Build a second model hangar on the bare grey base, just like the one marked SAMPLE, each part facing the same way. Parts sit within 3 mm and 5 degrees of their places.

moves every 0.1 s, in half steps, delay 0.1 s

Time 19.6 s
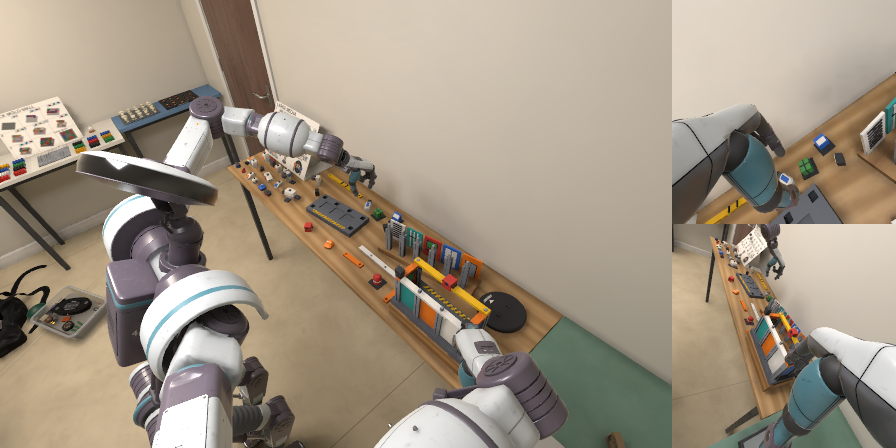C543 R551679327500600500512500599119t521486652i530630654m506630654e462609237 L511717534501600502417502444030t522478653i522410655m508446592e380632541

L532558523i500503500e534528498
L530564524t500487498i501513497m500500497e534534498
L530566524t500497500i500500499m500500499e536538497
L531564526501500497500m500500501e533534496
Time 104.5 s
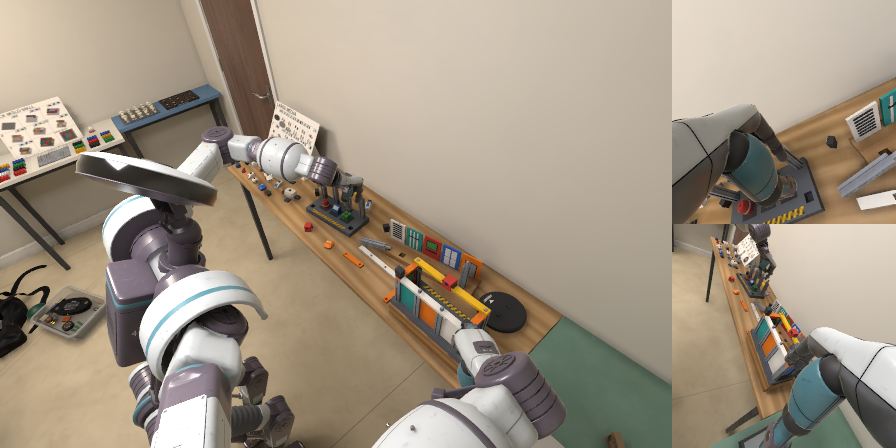C543 R551679327500600500512500599119t521486652i530630654m506630654e462609236 L500717515498600508437505422016t521468653i523417655m509445593e378658543

L565556434510496513500e625520465
L565548434509496511500e619516459
L564552433509494511500e618524451
L563554435509494511500e613528444
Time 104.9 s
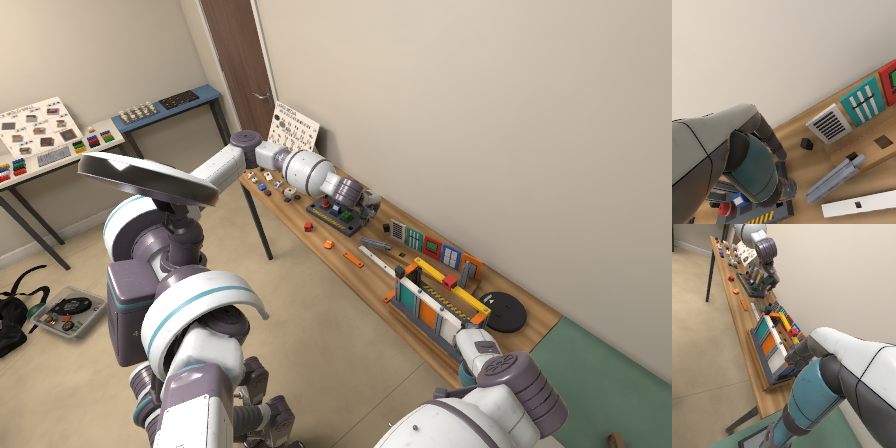C543 R551679327500600500512500599119t521486652i530630654m506630654e462609237 L514729501488598514440504420018t521469653i523416655m509445593e404661536

L562554438510496509500e603526442
L549554452508498508500
L527552473504498505500
L511536491
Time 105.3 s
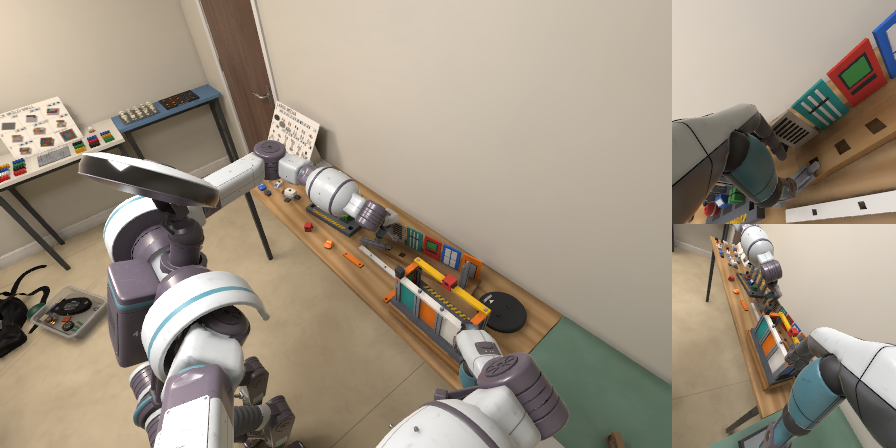C543 R552679327500600500512500599119t521486652i530630654m506630654e462609236 L526742489480596519442504418018t521469653i523416655m509445593e427669523

L501518497
hold
hold
hold
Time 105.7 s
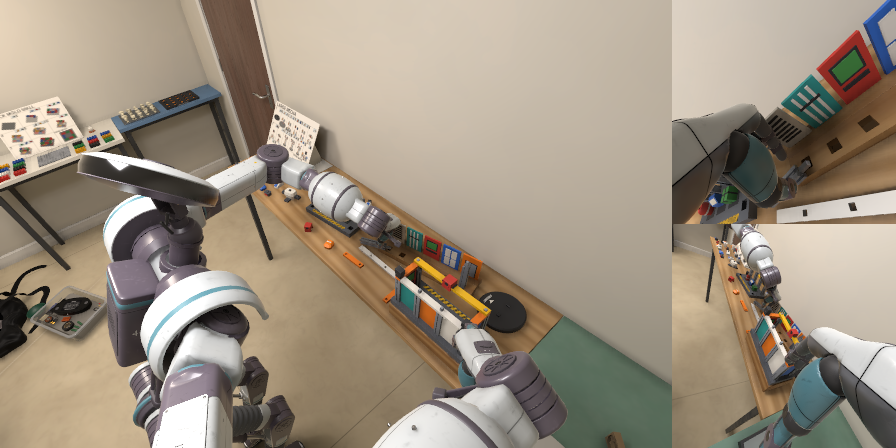C543 R551679327500600500512500599119t521486652i530630654m506630654e462609236 L526744489481596519443505418018t521469653i523416655m509445593e428670522

L500516500
L498532501502502499500
L498538501e501514497
L498532501e501510497
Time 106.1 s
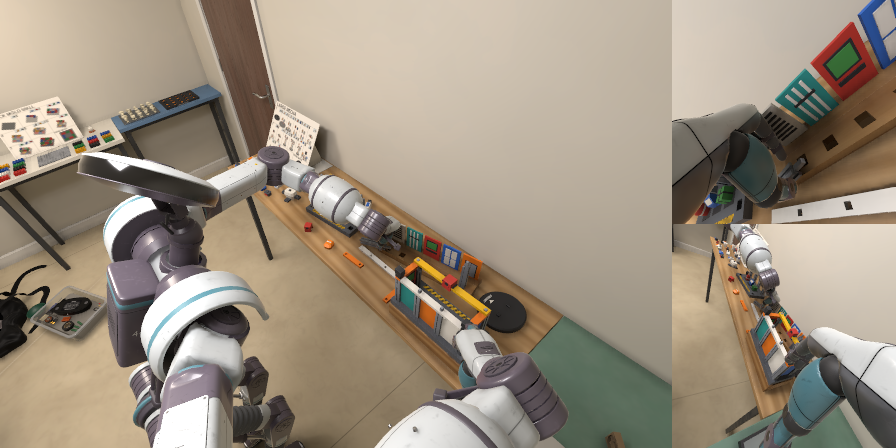C543 R551679327500600500512500599119t521486652i530630654m506630654e462609236 L526749489481596520442506419018t521469653i523416655m509445593e428673522

L500520500e499508498
Le498504501
hold
hold
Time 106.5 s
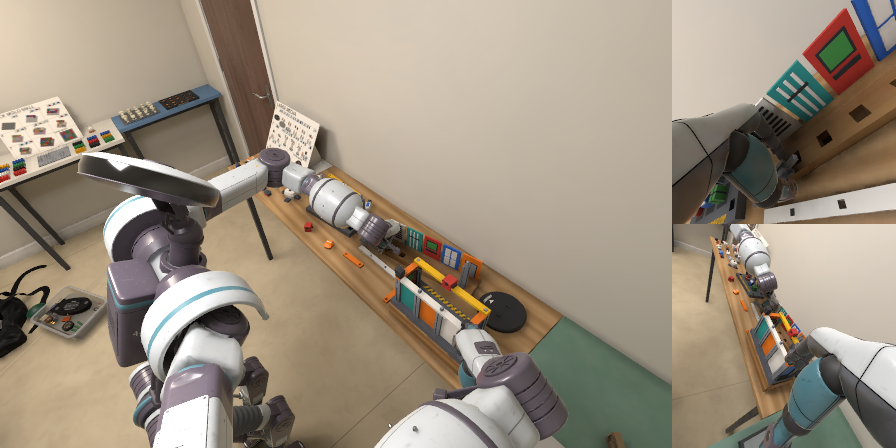C543 R551679327500600500512500599119t521486652i530630654m506630654e462609236 L526752489481596520442506419018t521469653i523416655m509445593e428674522

hold
hold
Lt500496500i501505500
Lt500494500i501507500
Li501507500
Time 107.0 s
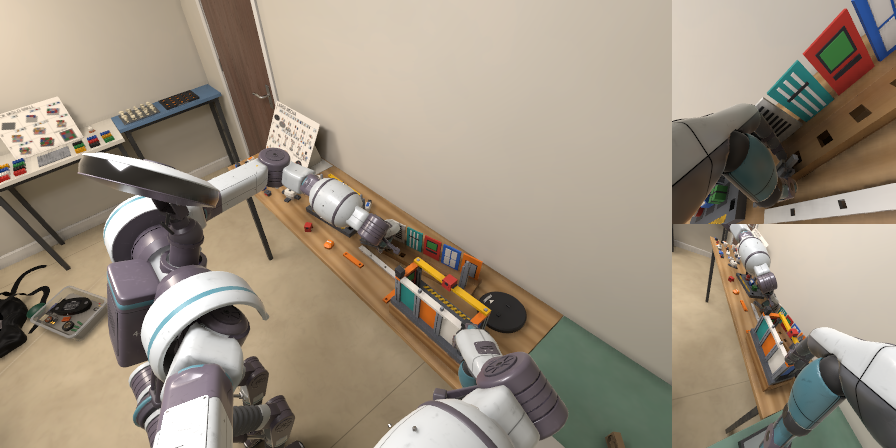C543 R551679327500600500512500599119t521486652i530630654m506630654e462609236 L526752489482596520442506419013t521466653i523420655m509445593e428674522

Lt500495500i501507500
Lt500496500i501506500
Lt500496500i501507500
Lt501495499i501506498m500500499
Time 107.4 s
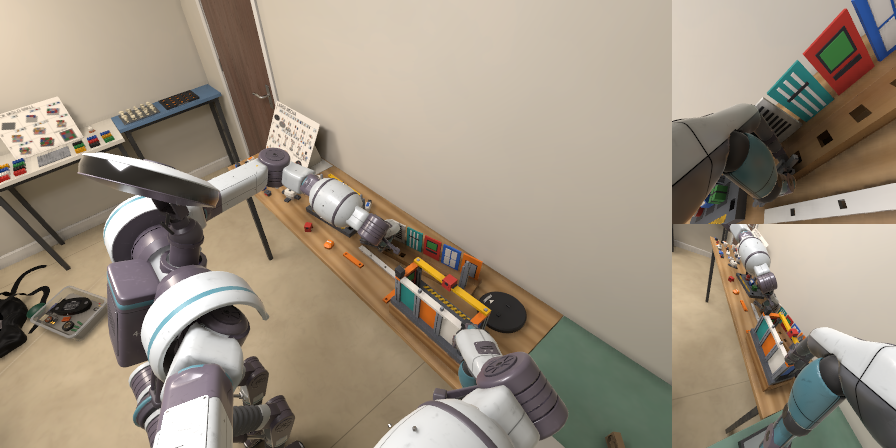C543 R551679327500600500512500599119t521486652i530630654m506630654e462609236 L526752489482596520442506419007t521462654i524425656m509445593e428674522

Lt501486495i502515494m500500496
Lt503476491i504523490
Lt503475491i504524490m500500496
L500486500t503475491m500500496
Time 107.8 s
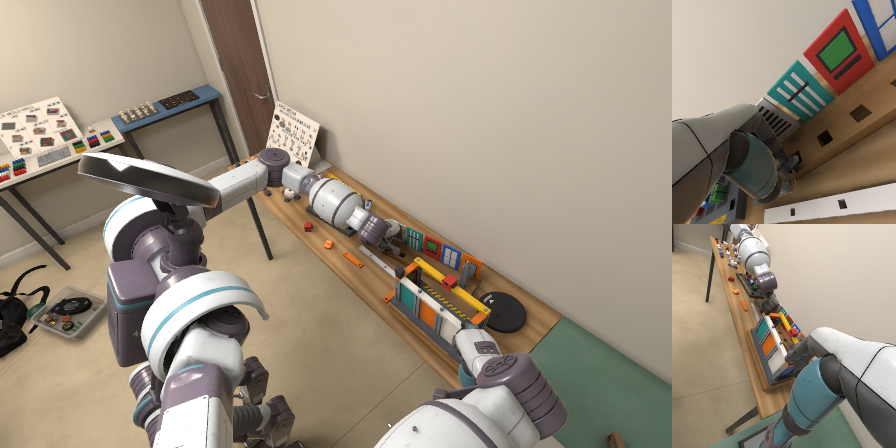C543 R551679327500600500512500599119t521486652i530630654m506630654e462609236 L526752489482596520442506419004t521461653i524428655m509445589e428674522

L500462500t503475492m500500496
L498440501499500498500m500500496e493468509
L496428502497500497500m500500496e489460514
L489426509492502492500e467466525
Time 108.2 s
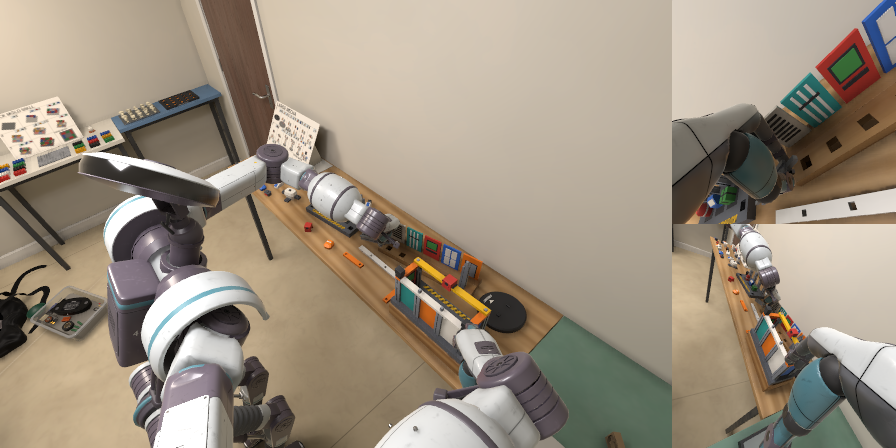C543 R551679327500600500512500599119t521486652i530630654m506630654e462609236 L526743489483597519442506419004t521460653i524427655m509445584e427670523

L475434522485502485500m500500496e430476546
L465448535479502477500
L461466541475502474500
L460480539475502472500m500499498
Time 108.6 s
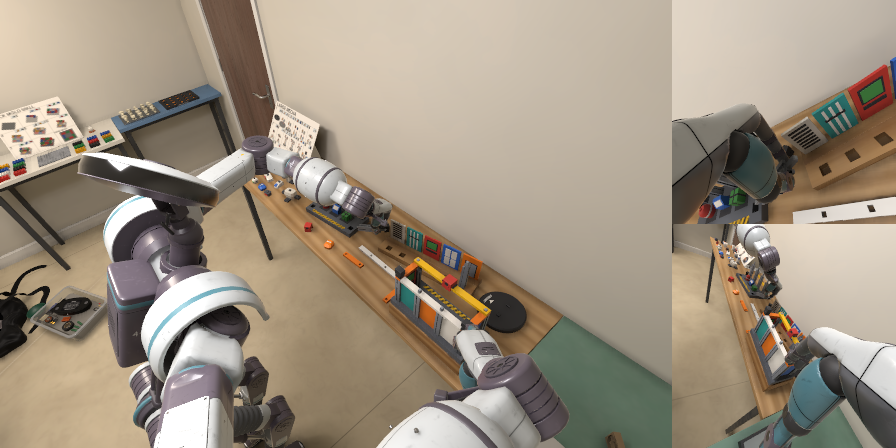C543 R551679327500600500512500599119t521486652i530630654m506630654e462609236 L521730493495600508441504419004t521460653i524427655m509445580e414665531

L462486538475502472500
L461490536475502472500e377518534
L462488538474502470500e377514528
L462490538474502470500e378514520
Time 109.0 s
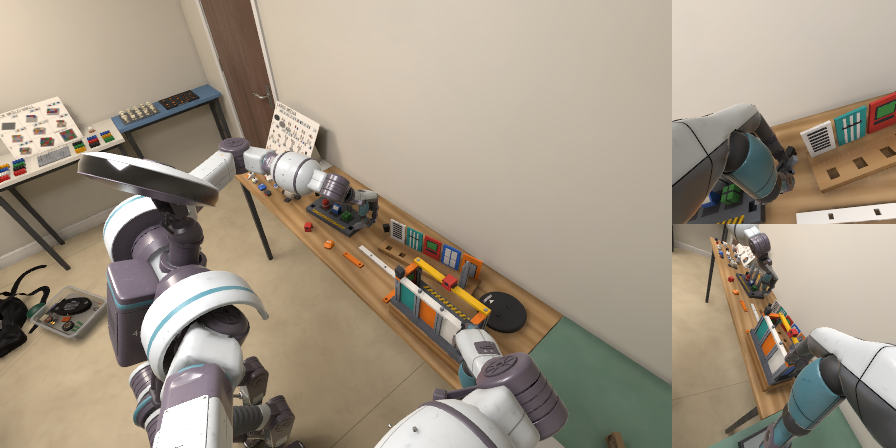C543 R551679327500600500512500599119t521486652i530630654m506630654e462609236 L513726502519597488440502420004t521460653i524427655m509444578e383669541

L462492538475504472500
L462490538475504472500
L461492536472502471500
L462492538474502470500
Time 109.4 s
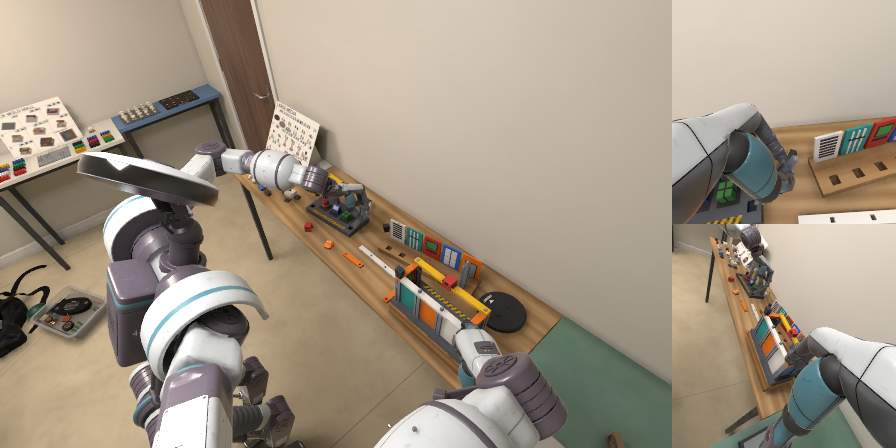C543 R551679327500600500512500599119t521486652i530630654m506630654e462609236 L507724508535590473438500421004t521460653i524427655m509444578e365672543

L462492538474502470500
L462492538474502470500
L462494538474502470500e414496487
L464496538475502472500
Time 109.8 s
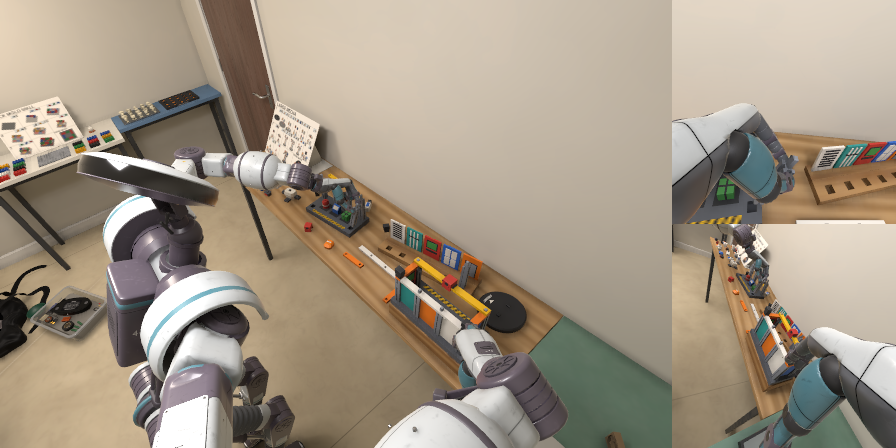C543 R551679327500600500512500599119t521486652i530630654m506630654e462609236 L499722516552574457437499422004t521460653i524427655m509444578e343674542

L464500538475502472500
L469512533478502475500
L477528523484502483500t505475492
L489530514491500489500
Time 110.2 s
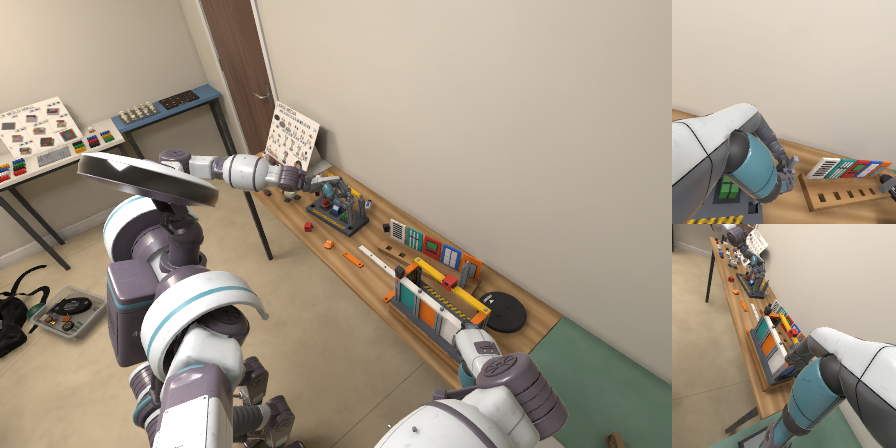C543 R551679327500600500512500599119t521486652i530630654m506630654e462609236 L492723523563554445435498424004t521460653i524427655m509444578e328674538

L496516506496500495500
hold
hold
hold
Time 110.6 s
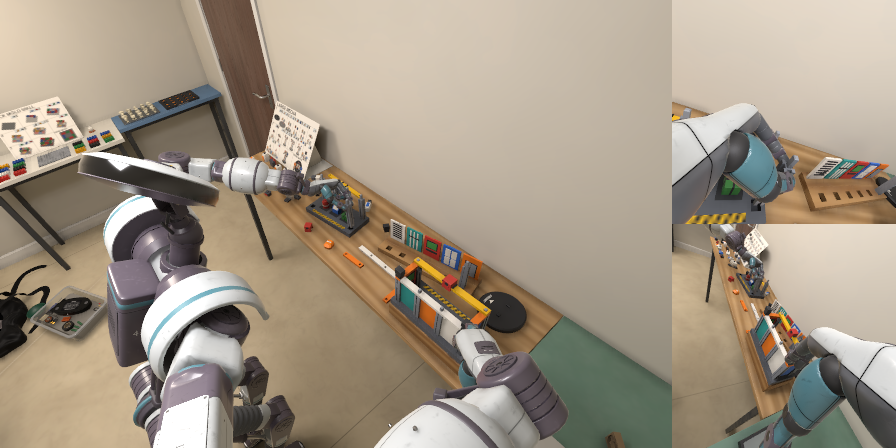C543 R551679327500600500512500599119t521486652i530630654m506630654e462609236 L492725523564552444435498424004t521460653i524427655m509444578e327675538

L499504498496496502500
L497510499493494505500
L498512501
L500508500
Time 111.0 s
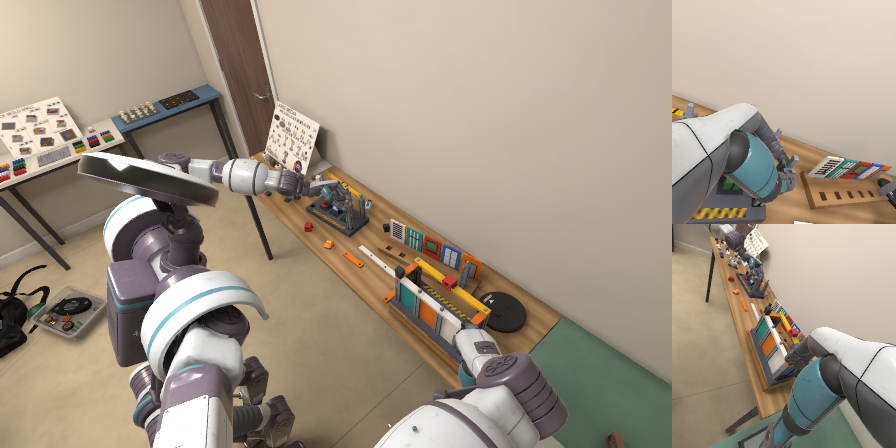C543 R551679327500600500512500599119t521486652i530630654m506630654e462609236 L491727523565552444437495422004t521460653i524427655m509444578e327676538

L500510500
L500510500
hold
hold
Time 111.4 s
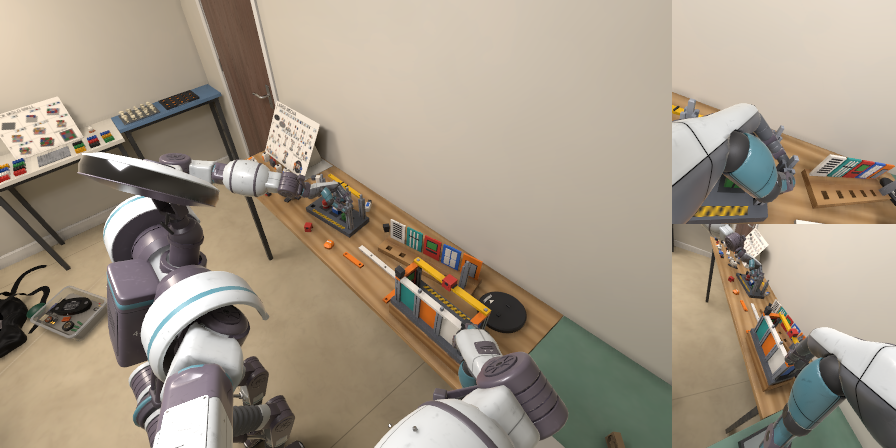C543 R551679327500600500512500599119t521486652i530630654m506630654e462609236 L492729523565552444437495422004t521460653i524427655m509444578e327677537

L500500500
hold
L500502500
L500508500
L501514502498500501500
L501518502
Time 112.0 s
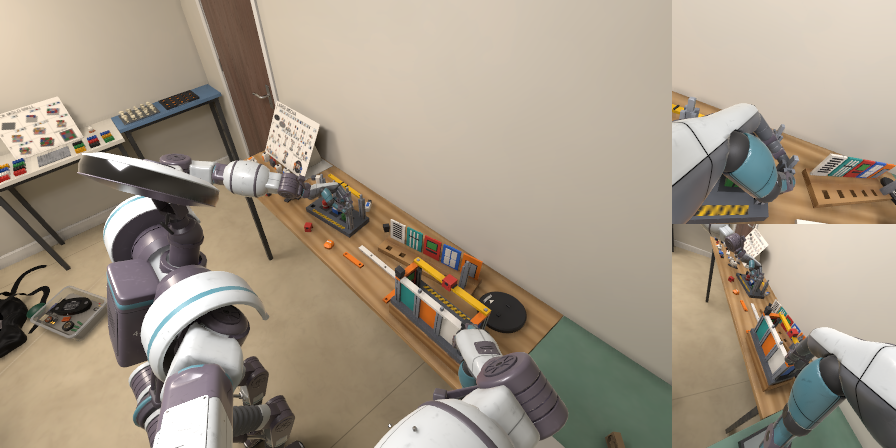C543 R551679327500600500512500599119t521486652i530630654m506630654e462609236 L492730523565552444437494422004t521460653i524427655m509444578e328678537

L503516501498500501500
L500510500
L500502500
L500502500
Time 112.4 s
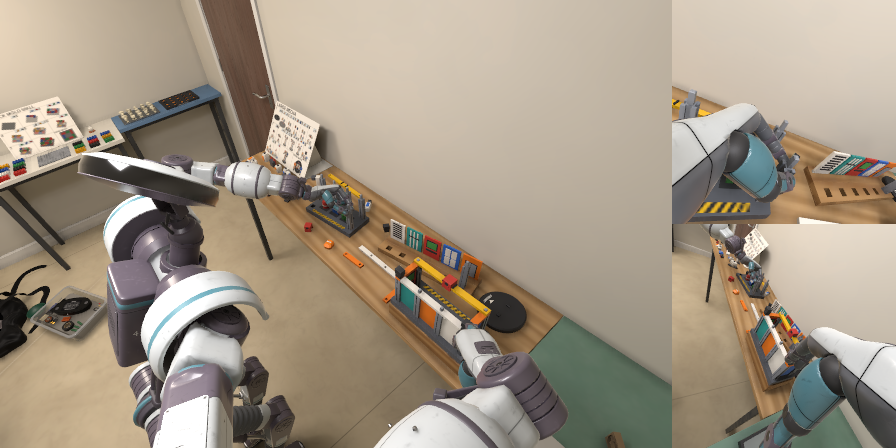C543 R551679327500600500512500599119t521486652i530630654m506630654e462609236 L492732523564551443437493423004t521460653i524427655m509444578e328679537

hold
Lt503481494i503518494
Lt501493498i501506498
Lt500501500i500499500
hold
Lt500501500
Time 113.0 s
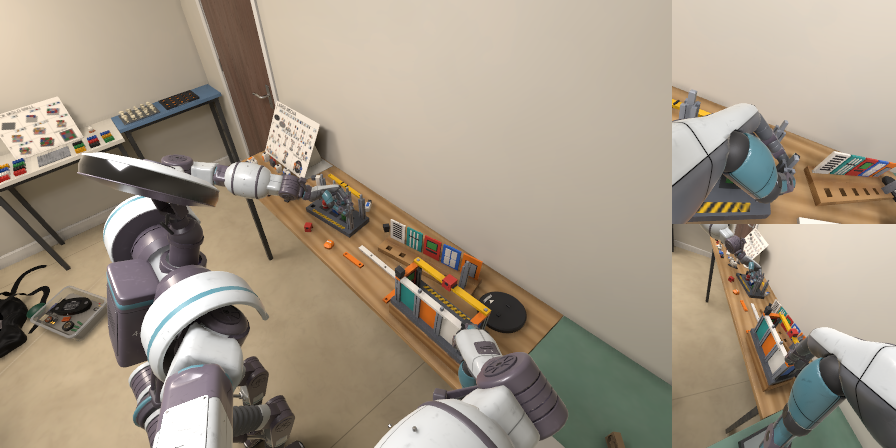C543 R551679327500600500512500599119t521486652i530630654m506630654e462609236 L492732523564551443437493423007t522462653i524425655m509444578e328679537

Li500500499
Lt500503500i500498500
Lt500506500i499492500m500502503
Lt500508500i498489500m500501505
Lt500504500i499492500m500501510
